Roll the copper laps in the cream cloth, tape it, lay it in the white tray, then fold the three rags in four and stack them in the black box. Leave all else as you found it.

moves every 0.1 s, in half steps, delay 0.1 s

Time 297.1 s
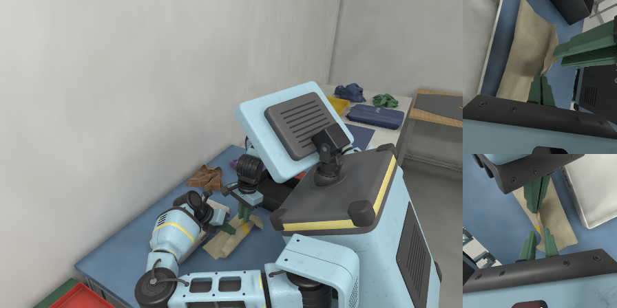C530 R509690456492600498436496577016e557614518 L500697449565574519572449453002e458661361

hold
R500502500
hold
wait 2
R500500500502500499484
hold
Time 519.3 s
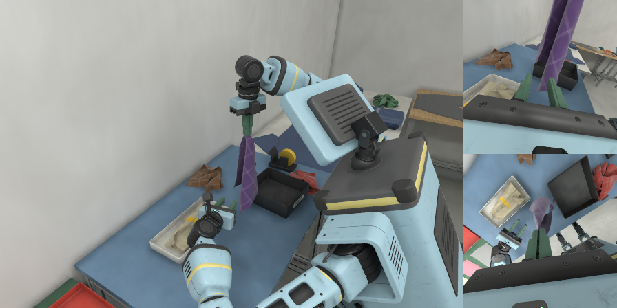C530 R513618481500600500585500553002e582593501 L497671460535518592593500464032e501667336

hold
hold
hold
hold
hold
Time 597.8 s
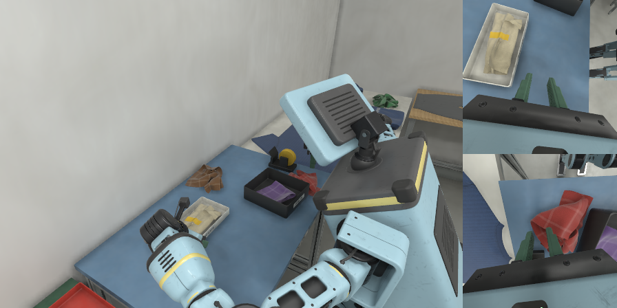C530 R591690545505600498467500406026e663649563 L475674416535577554584500445032e505645327

R489518529503480507500
R493512518502488506500
R497506508
R499502503503498501500
R500500500
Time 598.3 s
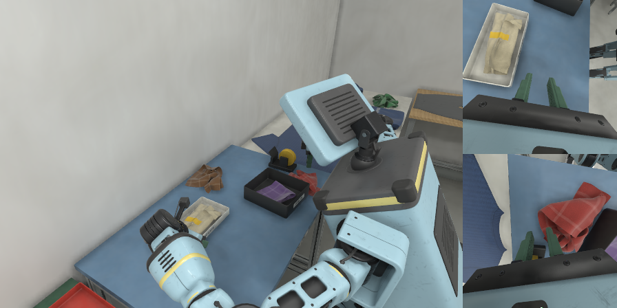C530 R589693551500600500480500402026e665650562 L475675416535577554584500445032e505645327

R500500500500500500500
R500498500500502500496
R499496498500506500500
R498494494501510497500e493494503
R494490492501520497500
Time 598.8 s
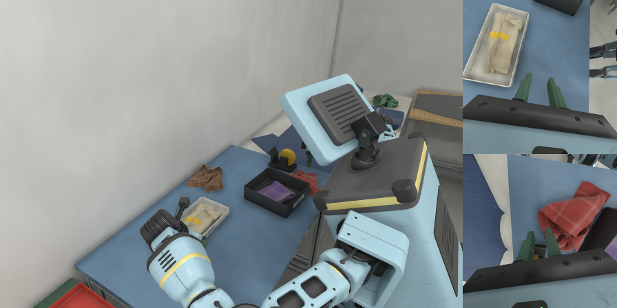C530 R589693551500600501478501403022e665650562 L475674416535577554584500445032e505645327

R492484491504530498500
R493482488506534498500
R493480488505536496500
R491480489505538496500
R490480487506536498500
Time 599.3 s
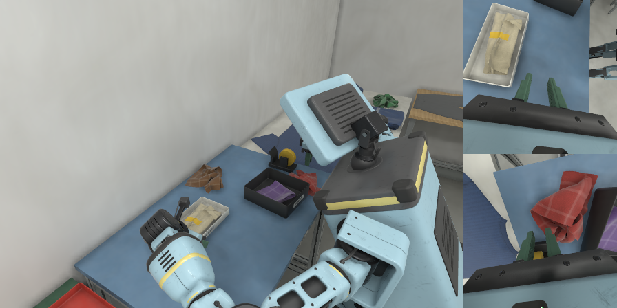C530 R587688548504600504450505413022e660648564 L475675416535577554584500445032e505645327

R492482486505536496500e472486506
R493484488505536496500
R492486491504536494500
R491492493503536492500
R489498494502536490500
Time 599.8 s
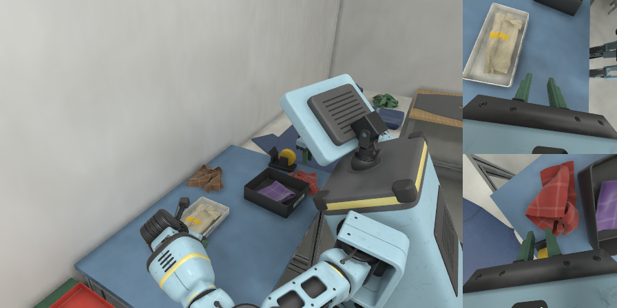C530 R584684544510599507424512436022e652646565 L475674416535577554584500445032e505645327

R489500494502534488500e467488503
R491502493502534488500e468476501
R489502494502534488500e470472502
R489502494502534488500e471470499 Le499500498
R489502494502534488500e472472497
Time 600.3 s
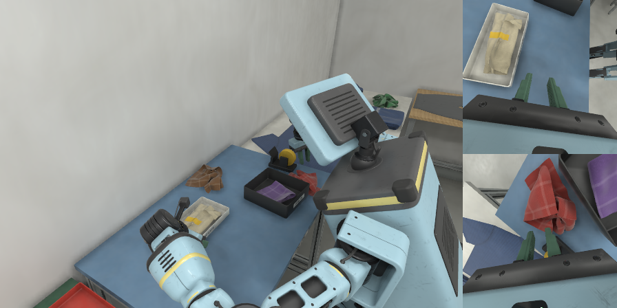C530 R581684543522597504409522465022e643642565 L475675416535577554584500445032e505645327

R489502494501536487500e472472497
R489502494501536487500e472478497
R489500494502534488500e474480496
R489502494503534488500e476478495
R488500492503536488500
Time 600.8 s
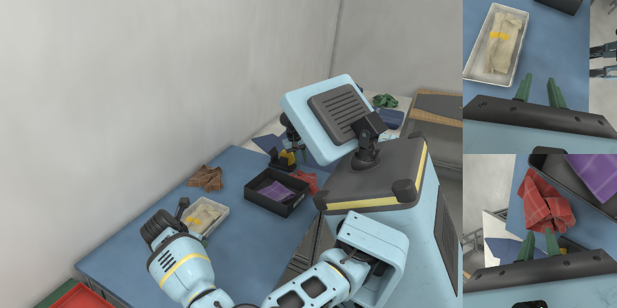C530 R578684541534594497406534497022e636635564 L475675416535577554584500445032e505645327

R488502492502534488500
R491504493501534487500
R491506493499534487500
R493510494496534486500
R498516494494534485500
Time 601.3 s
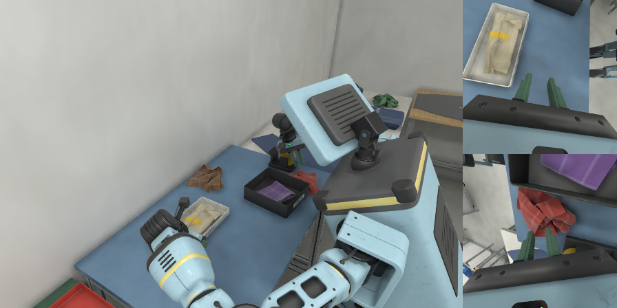C530 R576685539542590485415544528022e629633563 L475675416535577554584500445032e505645327

R499520494494532485500e494508501
R499522494492532486500e494508501
R498522494492532486500
R500522496492530486500
R500516496493522490500
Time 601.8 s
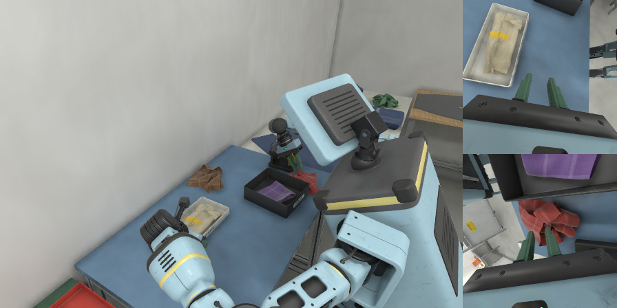C530 R575691538546582466434558548022e627637564 L475675416535577554584500445032e505645327

R499508498496514495500
R499504498
R500502500499502498500
R500500500
hold
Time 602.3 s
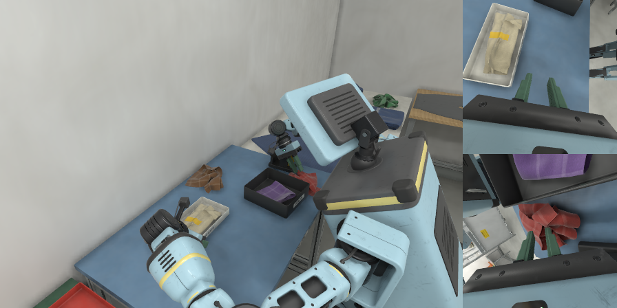C530 R575693537546579459441562552022e627639564 L475675416535577554584500445032e505645327

hold
R502502499
R503506497
R507512495
R508514494
R508514492
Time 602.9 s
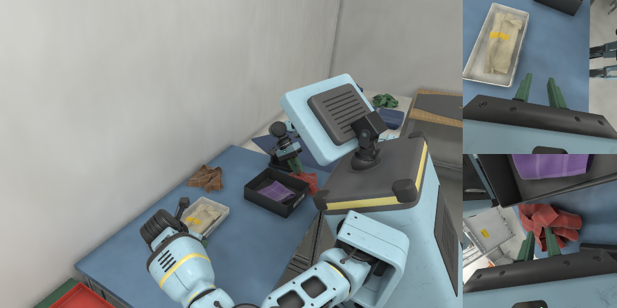C530 R576694536546579459441562552022e627639564 L475675416535577554584500445032e505645327

R508514492
R509514492
R510514493
R507512495
R503508497
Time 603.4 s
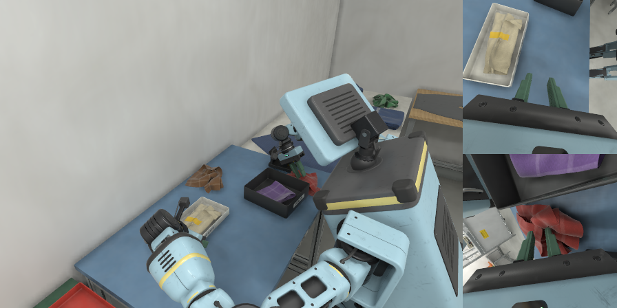C530 R579698534546579459441562552022e629641565 L475675416535577554584500445032e505645327

hold
R502502499
hold
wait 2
R501500497
R502500495
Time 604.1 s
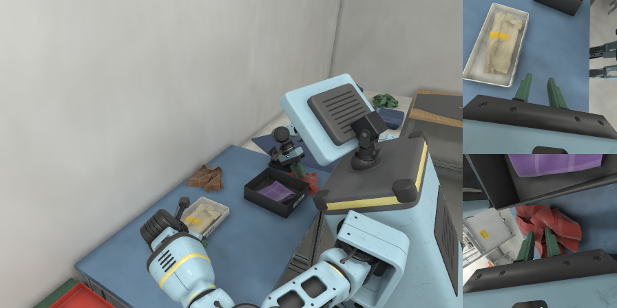C530 R579699534546579459441562552022e630642565 L475675416535577554584500445032e505645327

R504502494
R504504494
R504504494
R505504496500500500497
R501504497500500500509e500496500
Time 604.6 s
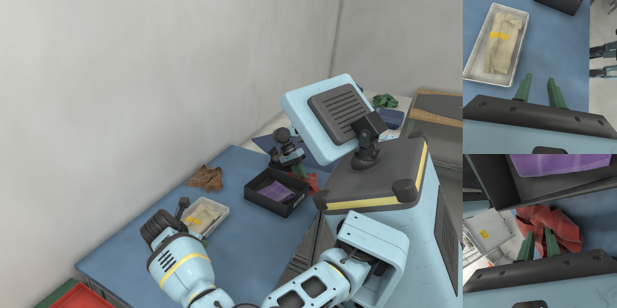C530 R580700533546579459441562552022e630642565 L475675416535577554584500445032e505645327

Re497490499
R500500500
hold
hold
hold
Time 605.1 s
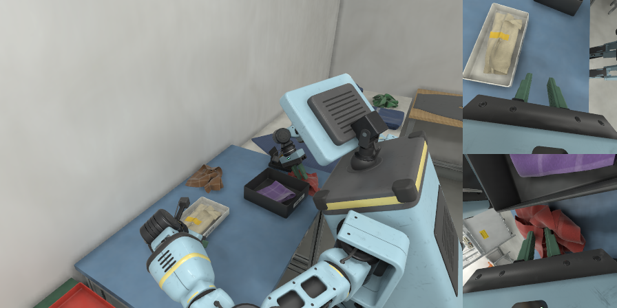C530 R580700532546579459441562552021e630641565 L475675416535577554584500445032e505645327

R502498499500500500496
hold
R503498497500500500496
R503498497500500500496
R503496497500500500496
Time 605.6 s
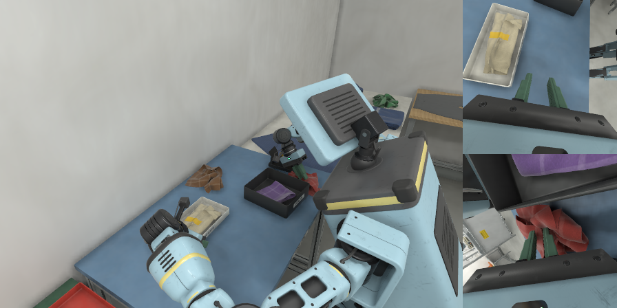C530 R581700532547579459441562552013e631641565 L475675416535577554584500445032e505645327

R503496497500500500497
R504498498500500500497
R504498498
R502498499500500500497
hold
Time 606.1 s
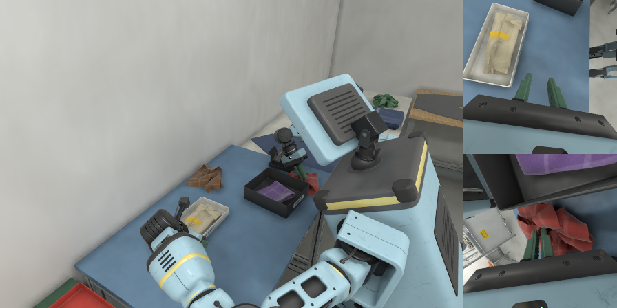C530 R582699531546579459441562552002e632641565 L475675416535577554584500445032e505645327

R500500500
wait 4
R500496500501500502497
R500490500
R498480501503500501500
R496474502503500503500
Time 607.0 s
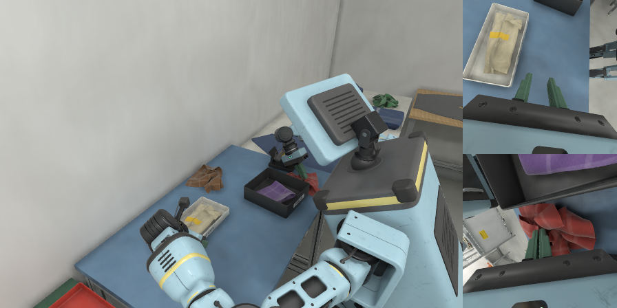C530 R582698531546579460441561552002e632640565 L475675416535577554584500445032e505645327

R496466502504500505500
R496462502504500505500
R495456504505498507500
R493450505506498508500
R492446508509498511500
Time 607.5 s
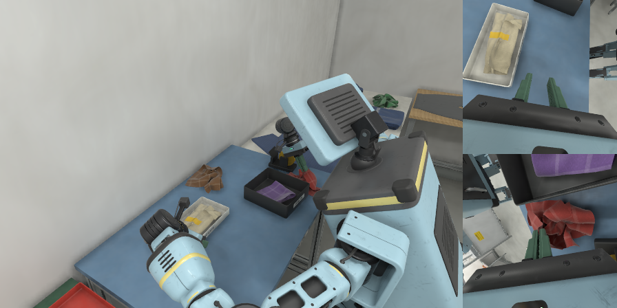C530 R580687532542583464437555555002e634636565 L475675416535577554584500445032e505645327

R491440510513498514500e513468494
R491434510513498516500e512464493
R491432510513496516500e510470493
R490432511515496515500e510470493
R490432511513496516500e508470492
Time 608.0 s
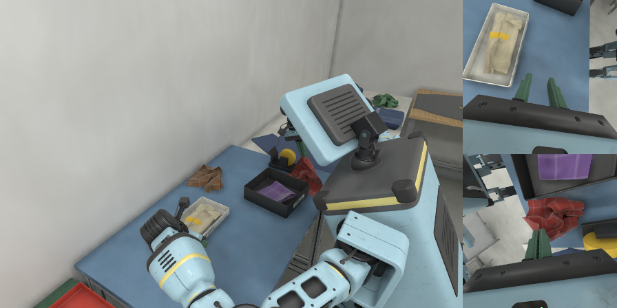C530 R578670535530592475429539558002e637629563 L475674416535577554584500445032e505645327

R487430510512496519500e507468491
R487430510512496519500
R485426511511496521500
R485426511510496522500
R484422509508496523500
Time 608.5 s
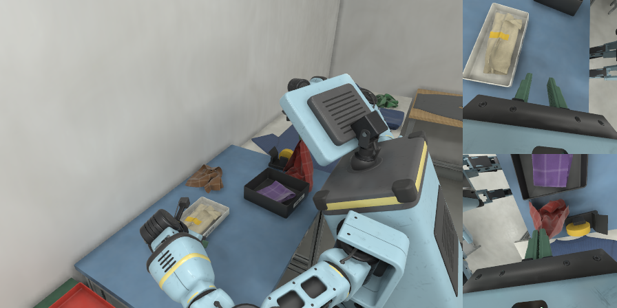C530 R574650537513598486421519559002e639621561 L475675416535577554584500445032e505645327

R482420510508496525500
R482422510508496523500e505470487
R482422508508496523500e504468485
R481422506508496525500e501472487
R477426501508496525500e494474487
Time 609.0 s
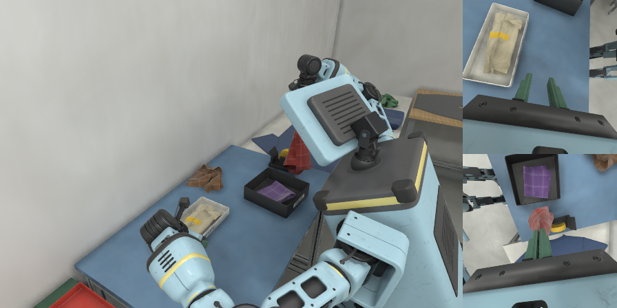C530 R569628540491599493417497556002e640613558 L475675416535577554584500445032e505645327

R469428494506496524500e489472485
R461434486506496524500e478472485
R453440477506498524500e467480488
R450450469504500520500e460482487
R447464462503500512500
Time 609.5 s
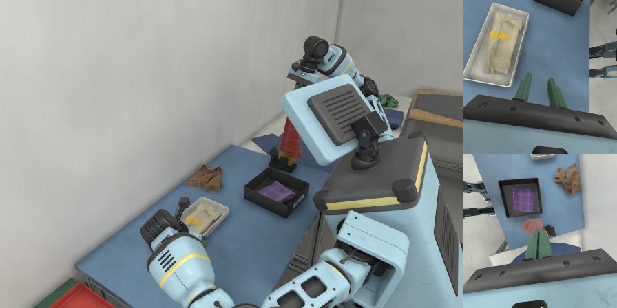C530 R559610536470595498419476553002e636606554 L475674416535577554584500445032e505645327

R447474453503500507500
R447488447503500501500
R447498442500500496500
R448502440499500494500e446472465 L502500506502500499500
R448502440499500494500 L505500511506500498500
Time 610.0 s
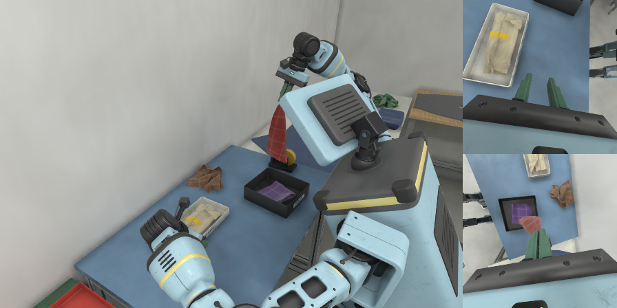C530 R545606522469595499419474553002e622600547 L475674416535577554584500445032e505645327

R450502441501502493500 L512498519510500493500
R449504442501502491500 L516496528513500490500
R448502440501500491500 L520496535519500488500
R448502440499500494500e444482446 L524496540520500487500
R451506443499502494500e450486445 L524494540520500487500
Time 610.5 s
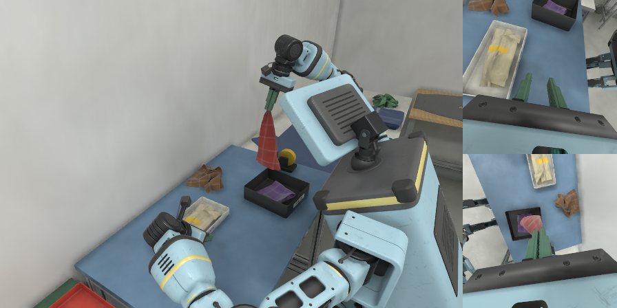C530 R531606505476597500418480553002e605595535 L479674423541566563584500445032e504647328

R457508447501502491500e448492446 L525494542520500487500
R461512454501500491500e450498450 L524496540520500485500
R465516459500500489500e455502452 L522496541521500484500
R471522463499500487500 L522496541522498486500
R476524465499500487500 L525494542522498486500
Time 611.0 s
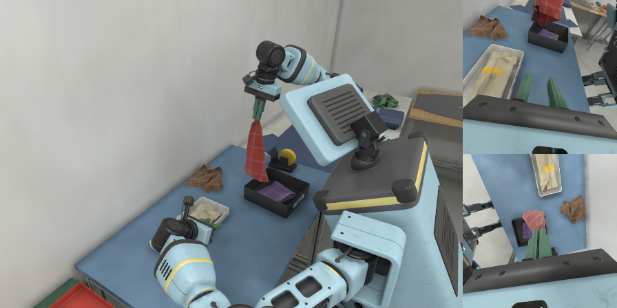C530 R520609491485599500417488554002e592593520 L486673435549547574584500445032e503650330

R478526468499500487500 L524494540520500487500
R478526468499500487500e465506454 L523494538520500487500
R478524470499500487500e471506454 L520494535519500488500
R483518475501502491500 L516496528515500489500e495530513
R487514484499500494500 L511498521512500493500e498530510
